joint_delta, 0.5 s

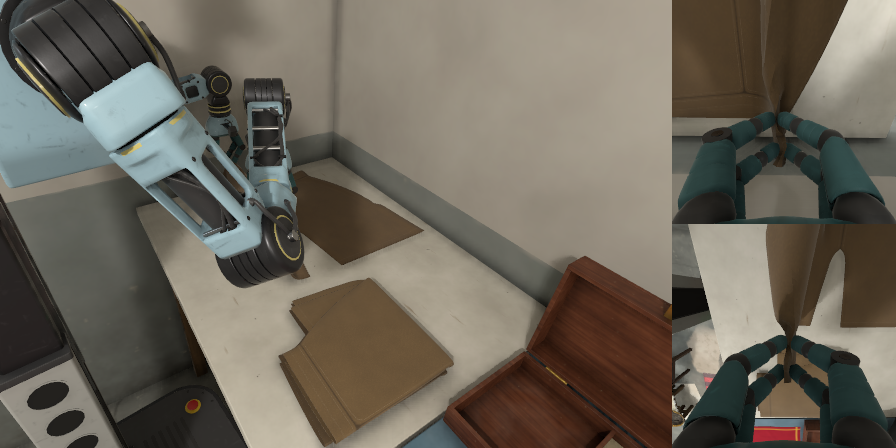R joints 23 20 -48 117 33 -115 65, 354 -71 218, 0 0 -100, 99 -11 0, 0, tips 19 -3 131, 19 13 131, -19 12 131, -19 -4 132. L joints 11 28 -9 94 29 -99 3, 447 325 137, 0 0 -100, -99 11 0, 0, tips 19 0 129, 19 -16 129, -19 -11 127, -19 5 127. Torso joints 879. Base. Camera -11 -686 669, 54 61 -57, 77 -64 4

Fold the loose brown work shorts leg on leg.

R619502499411587511487500t500523485i500466479m500467478r500535474 L581484478435494485491500t500482489i500530483m500523487r500478486 B500500500
